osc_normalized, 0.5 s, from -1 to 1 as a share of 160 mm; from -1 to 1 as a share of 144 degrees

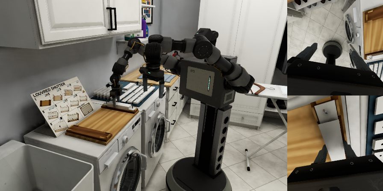R 510 -477 61, 1 -1 -100, -88 -48 0, 49. L 605 59 335, 0 0 -100, 0 -100 0, 110. Base. Camera 1237 775 692, -58 -73 -37, -78 62 0

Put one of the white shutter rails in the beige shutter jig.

[0.001, -0.001, -0.006, -0.002, 0.001, 0.000, -0.13, 0.000, 0.000, 0.000, 0.000, 0.000, 0.000, -1.00, 0.000, 0.000, 0.000]
